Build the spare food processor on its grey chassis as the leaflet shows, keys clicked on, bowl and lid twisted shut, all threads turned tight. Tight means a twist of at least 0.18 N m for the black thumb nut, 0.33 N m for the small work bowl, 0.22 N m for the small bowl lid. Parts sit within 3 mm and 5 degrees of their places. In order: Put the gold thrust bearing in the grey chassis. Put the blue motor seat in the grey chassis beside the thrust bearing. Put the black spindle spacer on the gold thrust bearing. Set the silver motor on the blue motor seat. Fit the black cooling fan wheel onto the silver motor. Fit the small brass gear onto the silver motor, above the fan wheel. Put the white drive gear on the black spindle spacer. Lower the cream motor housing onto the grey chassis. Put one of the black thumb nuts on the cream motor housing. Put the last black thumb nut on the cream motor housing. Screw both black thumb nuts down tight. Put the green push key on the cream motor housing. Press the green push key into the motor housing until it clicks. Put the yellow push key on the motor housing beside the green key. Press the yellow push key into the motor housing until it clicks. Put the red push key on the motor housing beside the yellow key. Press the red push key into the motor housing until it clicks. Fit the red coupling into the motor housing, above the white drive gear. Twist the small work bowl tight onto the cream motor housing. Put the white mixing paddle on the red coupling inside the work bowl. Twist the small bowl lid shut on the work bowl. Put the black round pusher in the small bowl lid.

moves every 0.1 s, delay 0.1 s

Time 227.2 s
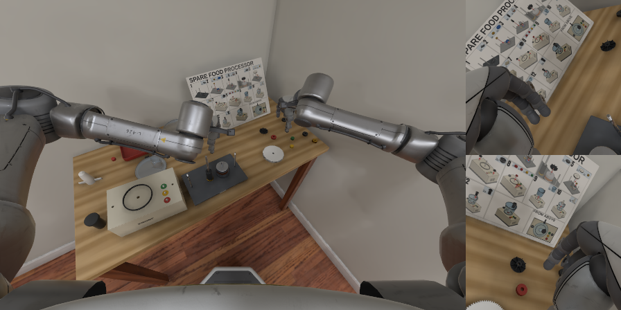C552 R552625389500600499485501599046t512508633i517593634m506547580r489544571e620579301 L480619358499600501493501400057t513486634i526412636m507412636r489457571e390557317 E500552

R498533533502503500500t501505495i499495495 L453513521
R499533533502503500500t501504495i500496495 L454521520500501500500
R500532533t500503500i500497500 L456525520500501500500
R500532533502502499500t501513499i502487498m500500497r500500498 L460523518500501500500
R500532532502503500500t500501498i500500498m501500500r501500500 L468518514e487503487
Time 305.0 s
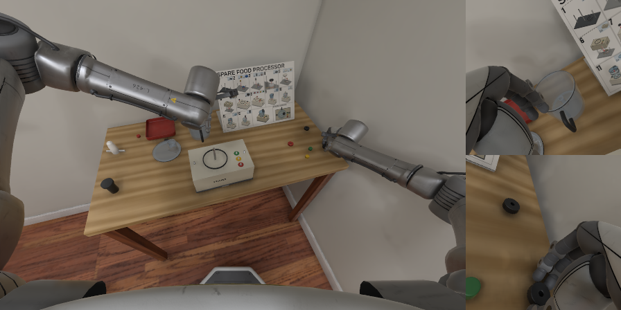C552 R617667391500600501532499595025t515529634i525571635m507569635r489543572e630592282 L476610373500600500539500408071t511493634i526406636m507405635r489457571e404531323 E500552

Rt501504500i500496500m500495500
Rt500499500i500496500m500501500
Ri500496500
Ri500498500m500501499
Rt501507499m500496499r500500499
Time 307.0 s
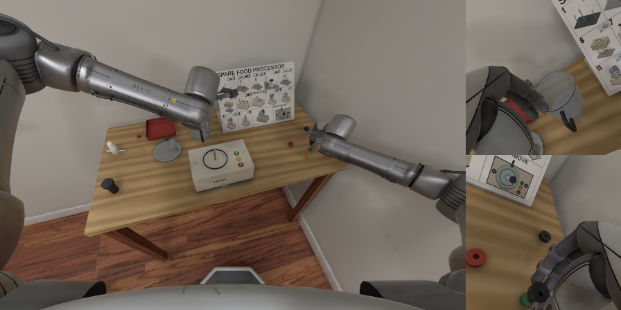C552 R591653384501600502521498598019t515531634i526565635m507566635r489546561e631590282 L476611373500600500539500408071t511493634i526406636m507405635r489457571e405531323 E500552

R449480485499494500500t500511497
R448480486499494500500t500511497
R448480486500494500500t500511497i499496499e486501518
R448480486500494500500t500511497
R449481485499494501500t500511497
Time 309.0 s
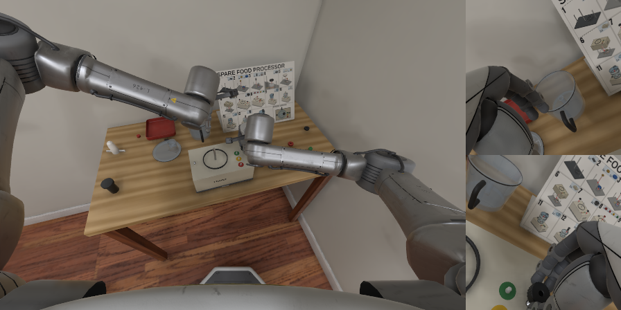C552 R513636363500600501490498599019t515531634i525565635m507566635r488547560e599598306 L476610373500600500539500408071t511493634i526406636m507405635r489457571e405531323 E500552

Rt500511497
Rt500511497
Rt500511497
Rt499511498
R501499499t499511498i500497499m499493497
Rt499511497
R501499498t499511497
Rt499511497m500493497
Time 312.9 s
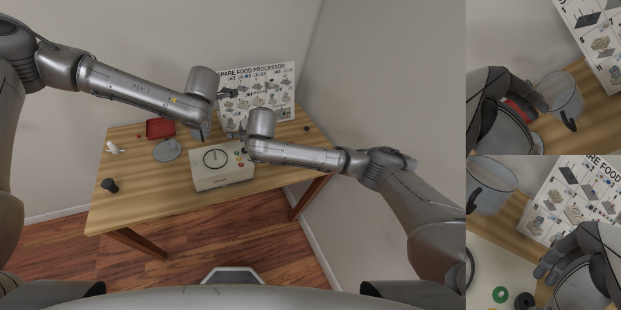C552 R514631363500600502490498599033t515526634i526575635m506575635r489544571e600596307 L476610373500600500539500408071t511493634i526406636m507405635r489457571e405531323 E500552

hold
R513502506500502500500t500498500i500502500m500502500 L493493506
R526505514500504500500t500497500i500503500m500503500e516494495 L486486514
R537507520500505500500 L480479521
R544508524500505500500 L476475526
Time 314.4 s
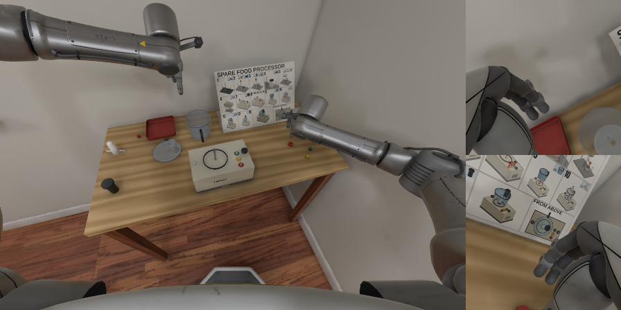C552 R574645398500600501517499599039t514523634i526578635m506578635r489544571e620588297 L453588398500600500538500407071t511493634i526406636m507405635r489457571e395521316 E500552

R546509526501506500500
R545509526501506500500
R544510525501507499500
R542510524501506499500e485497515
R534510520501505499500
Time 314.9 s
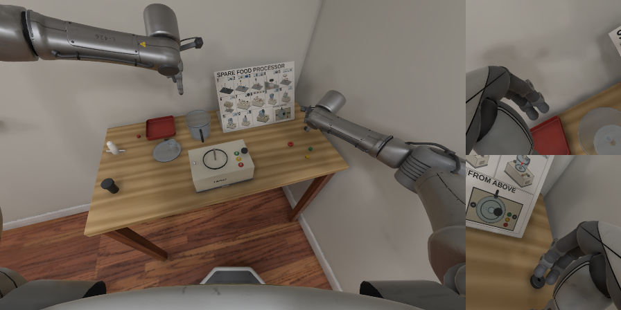C552 R599650412500600500528500596039t514523634i526578635m506578635r489544571e616587301 L453588398500600500538500407071t511493634i526406636m507405635r489457571e395521316 E500552

R525509514501504499500
R512505506
hold
hold
hold
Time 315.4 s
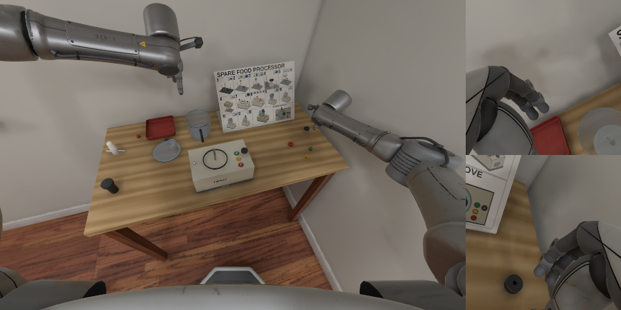C552 R606653416501600501531499595039t514523634i526578635m506578635r489544571e613587304 L453588398500600500538500407071t511493634i526406636m507405635r489457571e395521316 E500552

hold
hold
R498499499
R498499499 L500500499
R498499499
L500499499
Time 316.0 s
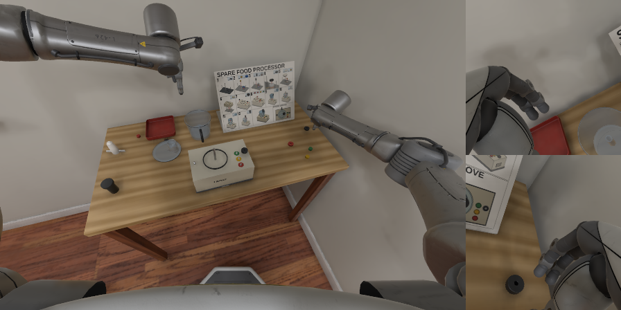C552 R606653416501600501531499595039t514523634i526578635m506578635r489544571e613587304 L453588398500600500538500407071t511493634i526406636m507405635r489457571e395521316 E500552

hold
hold
R496508507
R493518515
R492522517
R493521513
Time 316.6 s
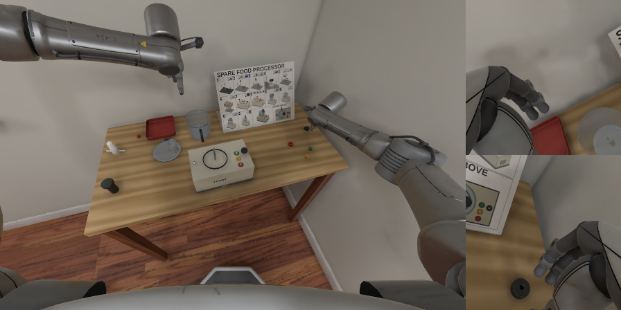C552 R604659421500600501531499595039t514523634i526578635m506578635r489544571e602589310 L453588399500600500538500407071t511493634i526406636m507405635r489457571e395521316 E500552

R496517506
R499514500
R500507497
R499501497
hold
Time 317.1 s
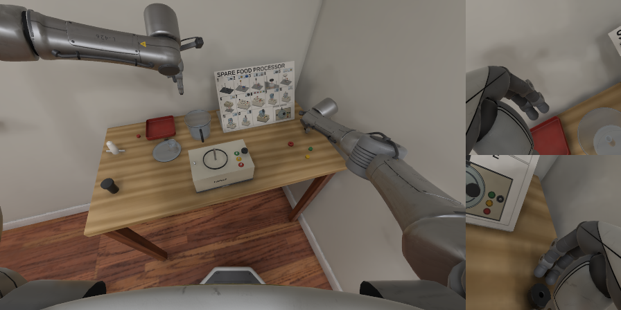C552 R603667424501600501531499595039t514523634i526578635m506578635r489544571e593591313 L453588398500600500538500407071t511493634i526406636m507405635r489457571e395521316 E500552

hold
Rt500503500i500499500m500499500
R499499497t501506500i500496500m500495500
hold
Rt501506500i500496500m500495500
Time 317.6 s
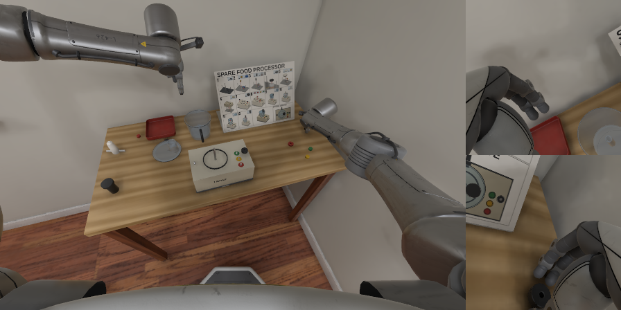C552 R603667424501600501531499595032t515526634i526575635m506574635r489544571e592591313 L453588398500600500538500407071t511493634i526406636m507405635r489457571e395521316 E500552

Rt501505500i500496500m500495500
Rt501505500i500496500m500495500
Rt501505500i500496500m500495500
Rt501505500i500496500m500495500
Rt500501500i500496500m501500500
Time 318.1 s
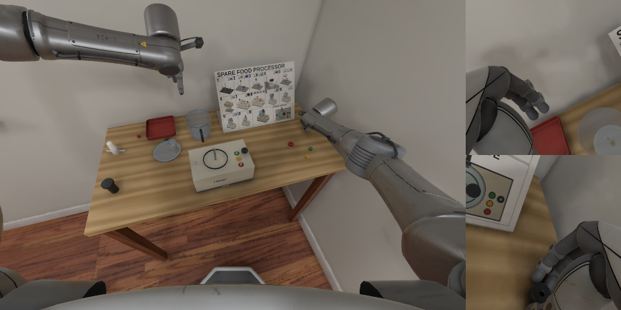C552 R603667424501600501531499595022t515530635i526569635m506568636r489544571e592591313 L453588399500600500538500407071t511493634i526406636m507405635r489457571e395521316 E500552

Ri500496500
Ri500495500
Rt501504499i499500500m500499500
Rt501509498i499499499m499497499r500500499
Rt501513497i499497499m499495498r500500497
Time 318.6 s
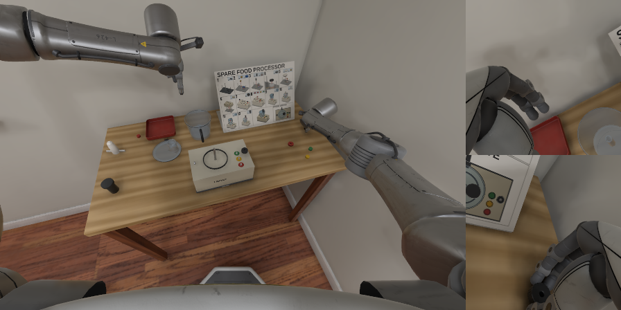C552 R603667424501600501531499595021t515531635i525567635m507569636r489544571e592591313 L453588398500600500538500407071t511493634i526406636m507405635r489457571e395521316 E500552

Rt501514496i499495498m499494497
Rt501512497i499494498m500494498r500500497
Rt501512497r500500497
Rt500512497r500500497
Rt500512497r500500497
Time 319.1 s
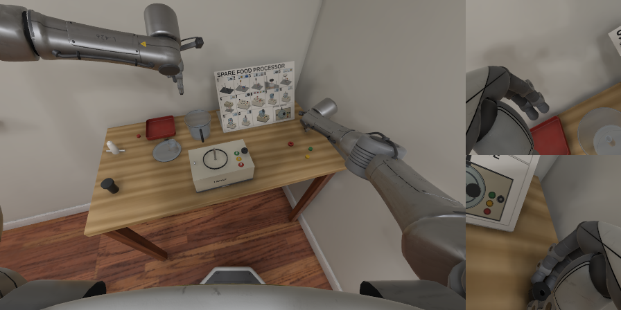C552 R603667424501600501531499595019t516532634i525566635m507568635r489544566e592591313 L453588398500600500538500407071t511493634i526406636m507405635r489457571e395521316 E500552

R498498496t500512497r500501497
R491490493500499500500t500512497r500501497
R483480488t500511497r500501497
R472475481500498500500t500511497r500501498
R461475476500496501500t500511497r500501498e525498487
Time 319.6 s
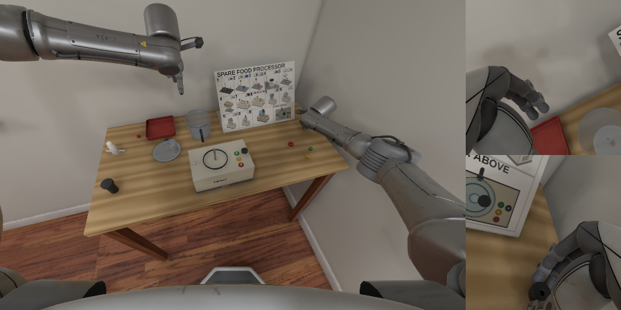C552 R596660420501600501530498596019t516532634i525566635m507568635r489545561e603591308 L453588398500600500538500407071t511493634i526406636m507405635r489457571e395521315 E500552

R456477474500496501500t500511497r500502499e518498491
R455479475500496501500t500511497e510499494
R454480475499496501500t499511497e505499497
R454479475499496500500t499511497
R455479474499496500500t499511497
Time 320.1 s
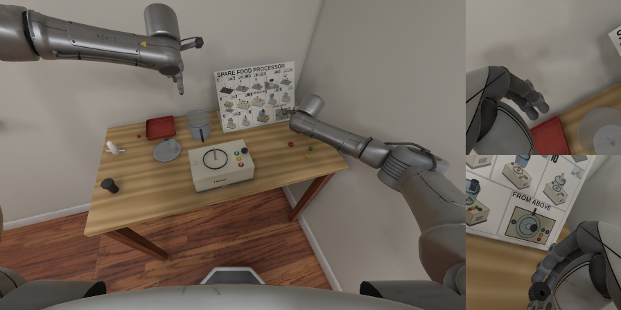C552 R572649407501600503523497597019t516532634i525566635m507568635r489547560e611591303 L453588398500600500538500407071t511493634i526406636m507405635r489457571e395521316 E500552

R455479474499496501500t499511497
R455480474499496500500t499511497
R454480475499495500500t499511497e490498508
R454480475499496500500t499511497e488497510
R454479475499496500500t499511497
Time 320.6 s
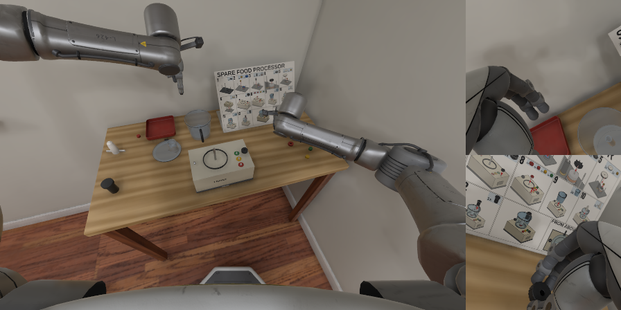C552 R548639394501600503515497599019t516532634i525566635m507568635r489547560e608591305 L453588399500600500538500407071t511493634i526406636m507405635r489457571e395521316 E500552

R454479475499496500500t498511497
R455479475499496500500t498511497
R454479474499496500500t498511497
R454479474499496500500t498511497e476497514
R455480475499496500500t498511497e475495514
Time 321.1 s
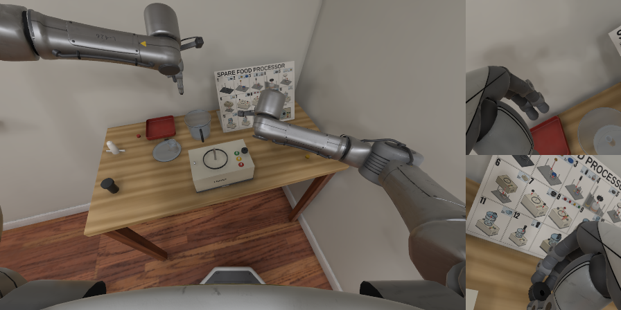C552 R523628381500600502508498600019t516532634i525566635m507568635r489547560e598592310 L453588398500600500538500407071t511493634i526406636m507405635r489457571e395521316 E500552

R455479475499495500500t498511497e472496514
R454479474500495500500t498511497e469497514
R455479475500496500500t498511497e467496514
R456480475499496500500t498511497e465495513
R456480474499496500500t497511497e463494512
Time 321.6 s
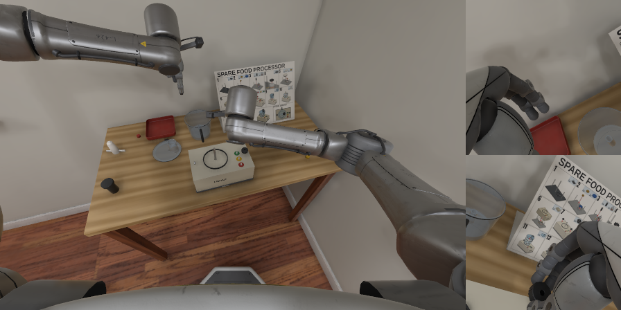C552 R499618368500600502500498600019t516532634i525566635m507568635r489547560e582590317 L453588398500600500538500407071t511493634i526406636m507405635r489457571e395521316 E500552

R455480474500496500500t497511497m500494497e462494510
R456481475500496500500t497511497e461493509
R455487475500496500500t497511497e460495506
R456496474500496500500t497511497m500494498e460499502
R460513476499496501500t497511497e469498501
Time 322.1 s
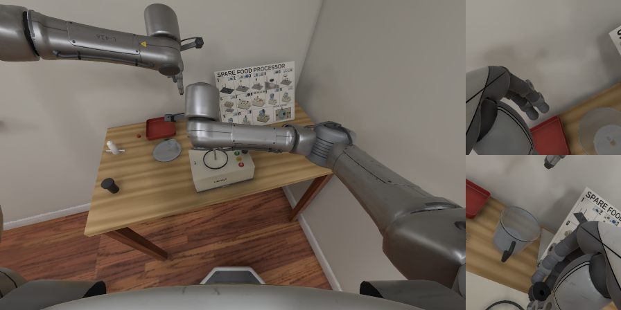C552 R474611355501600502493498600019t516532634i525566635m507568635r489547560e561588321 L453588399500600500538500407071t511493634i526406636m507405635r489457571e396521316 E500552

R467529480500497501500t497511497e481490504
R479542486500498501500t497511497e491494503
R489547492t497511497e496508496
R496543496t496511497
R500533498t496511497
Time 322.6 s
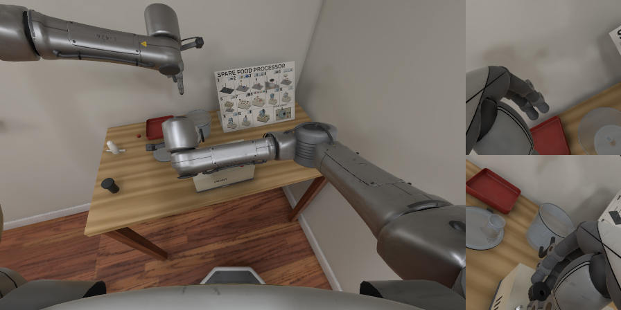C552 R463632349500600501490499600019t516532634i525566635m507568635r489547560e555589321 L454588399500600500538500407071t511493634i526406636m507405635r489457571e396521316 E500552

R502519499t496511497
R502506499t496511497
Rt496511497
Rt496511497
Rt496511497
Rt496511497
Rt496511497
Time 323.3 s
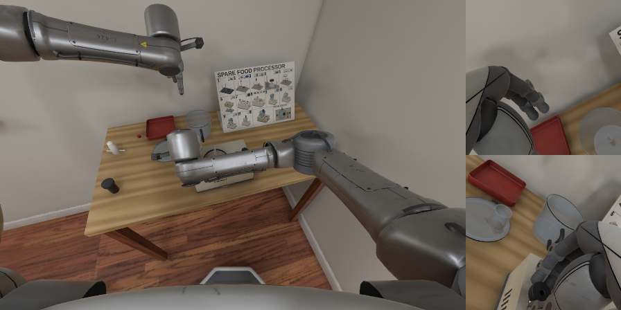C552 R463637349500600501490499599019t516532634i525566635m507568635r489547560e555592319 L453588399500600500538500407071t511493634i526406636m507405635r489457571e396521316 E500552

Rt496511497
Rt496511497
Rt496511497
R502499499t496511497
R503499499t496511497
Rt496511497
Rt496511497
Rt496511497
Rt496511497
Rt496511497
R502501498t496511497
R502503498t496511497
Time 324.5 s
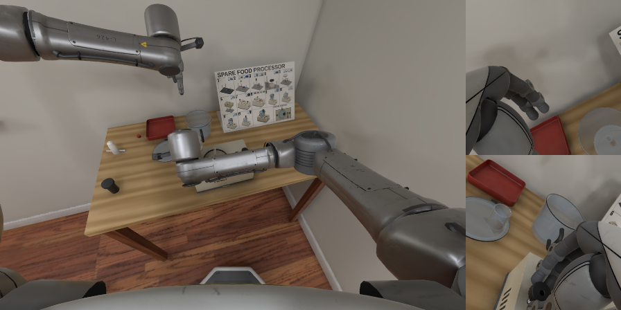C552 R464637349500600501490499599019t516532634i525566635m507568635r489547560e556592319 L454588399500600500538500407071t511493634i526406636m507405635r489457571e396521316 E500552

R501504498t496511497
R501504498t496511497
R501504498t496511497
R501504498t496511497
R501504498t496511497
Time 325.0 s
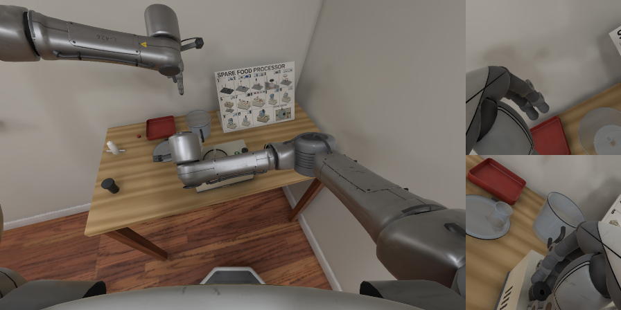C552 R464639349500600502490498599018t516532634i525566635m507568635r489547560e556593319 L453588399500600500538500407071t511493634i526406636m507405635r489457571e396521316 E500552

Rt496511497
Rt496511497
Rt496511497
R501502498t496511497
R501499498t496511497
R501496498t496511497
R501493498t496511497i500495499
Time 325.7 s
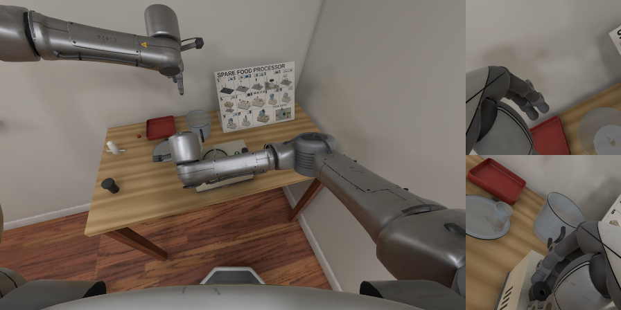C552 R464638349500600502490498599019t516532634i525566635m507568635r489547560e556593319 L453588399500600500538500407071t511493634i526406636m507405635r489457571e396521316 E500552

R501492498t496511497
Rt496511497
R502497499t496511497
Rt496511497e500495503
R501499500t496511497
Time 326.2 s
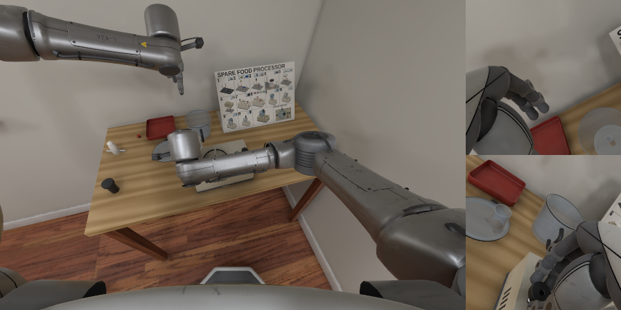C552 R464636349500600501490499599018t516532634i526566635m507568635r489547560e556592320 L453588399500600500538500407071t511493634i526406636m507405635r489457571e396521316 E500552

Rt496511497
Rt496511497
Rt496511497
Rt496511497
R501499499499500500500t496511497
R501499500496500501500t496511497
R502499500493500502500t496511497
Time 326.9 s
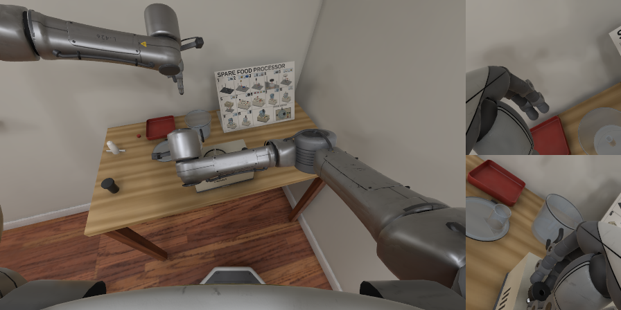C552 R464636349500600500490500600018t516532634i526566635m507568635r489547560e556591320 L453588399500600500538500407071t511493634i526406636m507405635r489457571e396521316 E500552

R502498500493500502500t496511497
R502498500494500502500t496511497
R501499500496500501500t496511497
Rt496511497
Rt496511497
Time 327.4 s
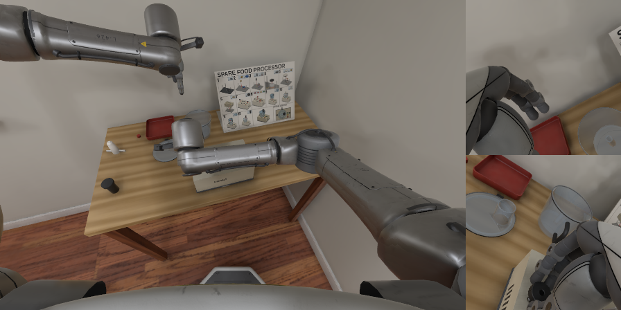C552 R464636349497599489490510599018t516532634i526566635m507568635r489547560e557591320 L453588399500600500538500407071t511493634i526406636m507405635r489457571e396521316 E500552

Rt496511497
Rt496511497
Rt496511497
Rt496511497
Rt496511497
Rt496511497
R502502499t496511497
R502504498t496511497i498495498
R502505498t496511497
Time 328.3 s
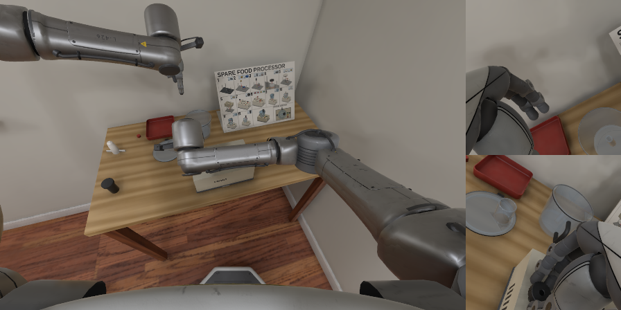C552 R464637349497599490490510599018t516532634i526566635m507568635r489547560e557592319 L453588399500600500538500407071t511493634i526406636m507405635r489457571e396521316 E500552

R501504499t496511497m500495498
R501504499t496511497
R501505499t496512497
Rt496512497
Rt496512497
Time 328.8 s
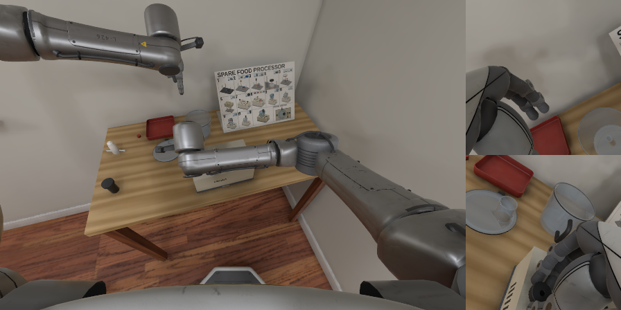C552 R464638349497599490490510599018t515531634i525565634m507567634r489547560e557593319 L453588399500600500538500407071t511493634i526406636m507405635r489457571e396521316 E500552

Rt496512497m500496500
Rt496513497m500497500
Rt496513497
R501499499t496513496
R501496499t496513496
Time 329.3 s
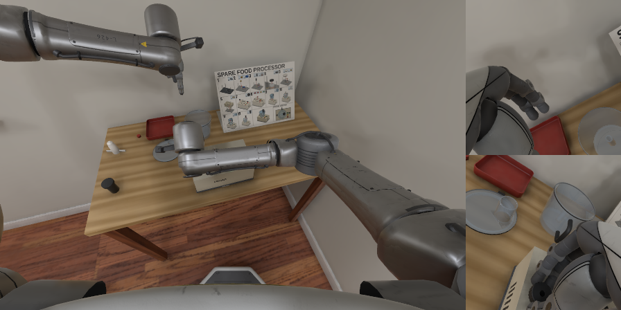C552 R464638349497599490490510599019t515531635i525565634m507568635r489547560e557592319 L453588399500600500538500407071t511493634i526406636m507405635r489457571e396521316 E500552

R501494499t496513496m500496499
R501492498t496511497m500495498
R501494498t496511497
Rt496511497
Rt496511497
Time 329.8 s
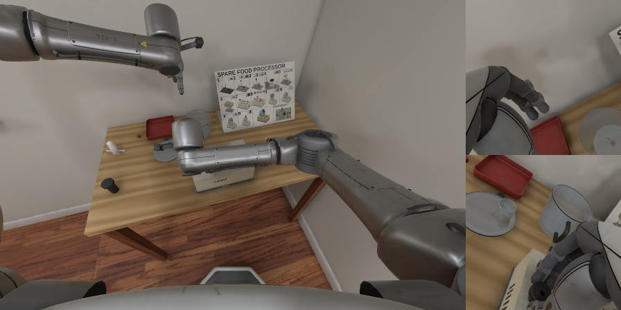C552 R464636349497599490490510599019t516532634i526566635m507568635r489547560e557592320 L453588399500600500538500407071t511493634i526406636m507405635r489457571e396521316 E500552

Rt496511497
Rt496511497
Rt496511497
Rt496511497
Rt496511497
Rt496511497
R502500498t496511497
R502502498t496511497
R502504498t496511497
R501504499t496511497
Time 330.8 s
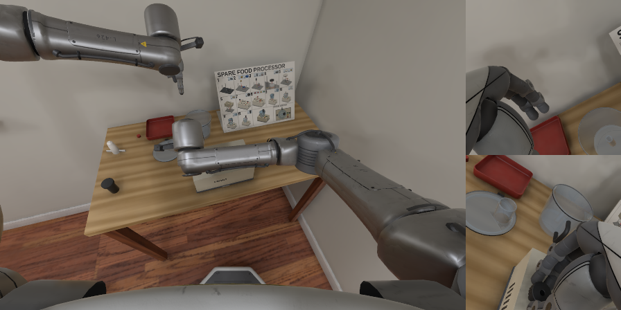C552 R464637349497599490490510599019t516532634i526566635m507568635r489547560e557592319 L453588399500600500538500407071t511493634i526406636m507405635r489457571e396521316 E500552

R501503499t496511497
R501503499t496511497m499494498
Rt496511497
Rt496512497
Rt496512497m500495498
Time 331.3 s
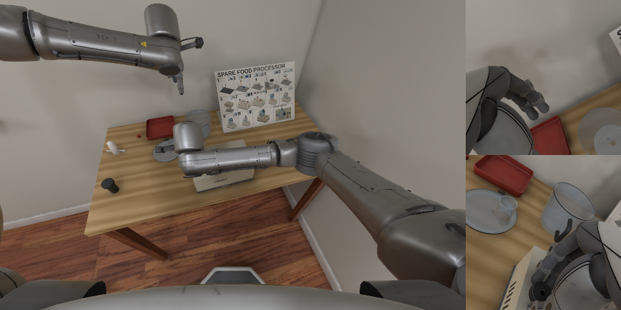C552 R464638349497599490490510599018t515532634i525566635m507568635r489547560e557593319 L453588399500600500538500407071t511493634i526406636m507405635r489457571e396521316 E500552

Rt496512497
R501500498t496512497
R501497498t496512497i500496499
R501494499t496512497
R501491499t496512497
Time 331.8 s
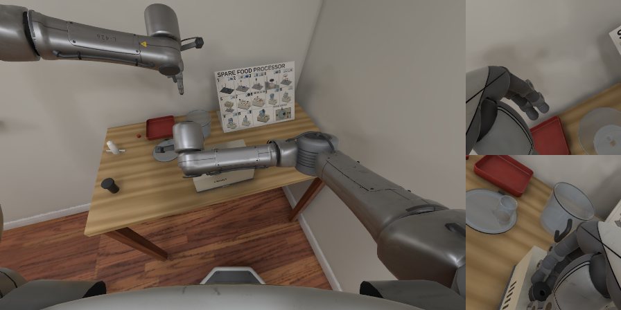C552 R464638348497599490490510599019t515532634i526566635m507568635r489547560e557593319 L453588399500600500538500407071t511493634i526406636m507405635r489457571e396521316 E500552

R501491499t496511497
Rt496511497
Rt496511497
Rt496511497
Rt496511497
Rt496511497
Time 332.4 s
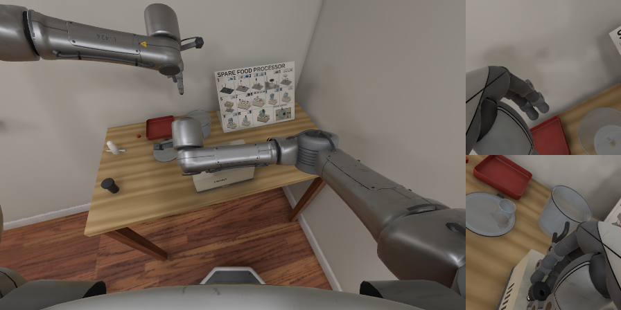C552 R464635349497599490490510599018t516532634i526566635m507568635r489547560e557592319 L453588399500600500538500407071t511493634i526406636m507405635r489457571e396521316 E500552

Rt496511497
Rt496511497
Rt496511497
R501499499500500499500t496511497
R499501498499500496500t496511497e492493503
R497502498498500495500t496511497
R497503498499500496500t496511497
R500505499t496511497
R502506499t496511497
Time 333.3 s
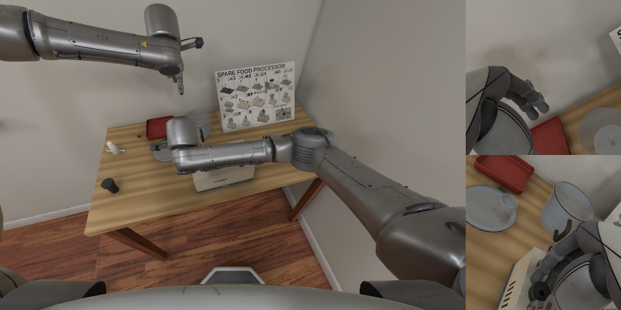C552 R463637348503599488491512599018t516532634i526566635m507568635r489547560e554590320 L453588399500600500538500407071t511493634i526406636m507405635r489457571e396521316 E500552

R502505499t496511497
Rt496511497
Rt496512497
Rt496512497
Rt496512497
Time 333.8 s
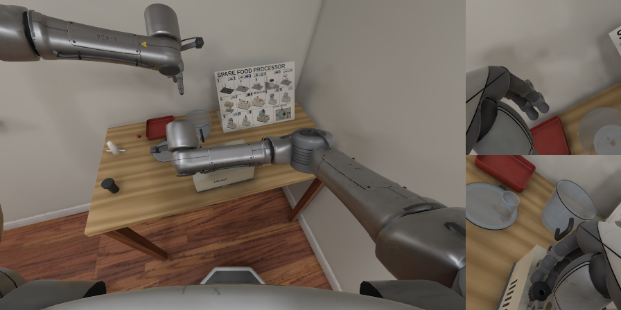C552 R463638348503599488491512599018t515532634i526565635m507568635r489547560e553591320 L453588399500600500538500407071t511493634i526406636m507405635r489457571e396521316 E500552

Rt497508498i499497499m500497499
Rt499502500i500499500m500499500
Rt500499500i500501500m500501500
hold
Ri500502500m500501500
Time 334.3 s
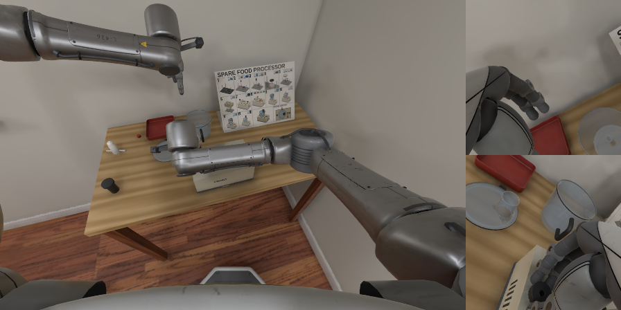C552 R463639348503599488491512599021t515530635i526566635m507568635r489547560e553591320 L454588399500600500538500407071t511493634i526406636m507405635r489457571e396521316 E500552

Rt500500499i500502500m500501500
Rt500497499i500504500m500504500
Rt499495499i500507500m500506500r500498504
Rt499496500r500497507
Ri499504501r500497507
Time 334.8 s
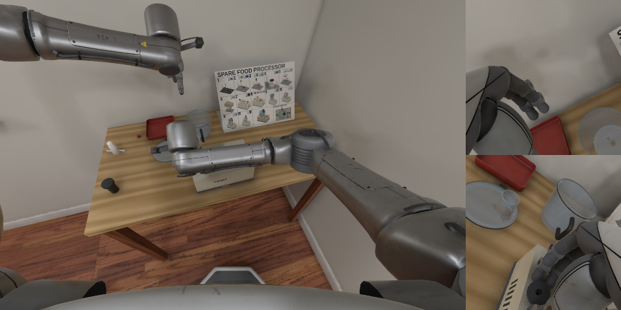C552 R463639348503599488491512599030t515526634i526572635m507574635r489546563e553591320 L454588399500600500538500407071t511493634i526406636m507405635r489457571e396521316 E500552

R501497499t500500501m500501501r500499506
R501488499t500501500r500500504
R501481499r500500503
R501479498
R501482498
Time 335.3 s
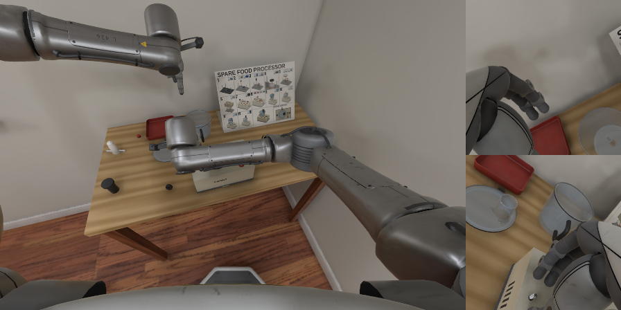C552 R463634348503599488491512599033t515526634i525575636m507575636r489544571e553588321 L454588399500600500538500407071t511493634i526406636m507405635r489457571e396521316 E500552

R501490499
hold
hold
hold
hold
